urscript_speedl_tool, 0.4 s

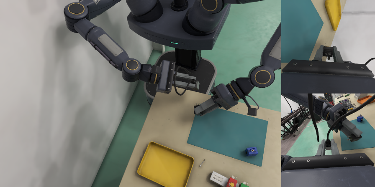R 66 690 426, 94 30 -14, -23 28 -93, 16. L 86 730 325, -85 45 -27, -44 -89 -10, 29. Camera 1648, -15 86 49, 98 18 0

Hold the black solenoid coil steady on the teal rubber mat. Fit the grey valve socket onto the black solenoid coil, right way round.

speedl(in_tool([0.008, 0.034, 0.000, 0.13, 0.01, -0.31]), a=5) # right
rq_move(255) # right
speedl(in_tool([-0.055, 0.012, -0.006, -0.30, -0.07, -0.11]), a=5) # left
rq_move(254) # left
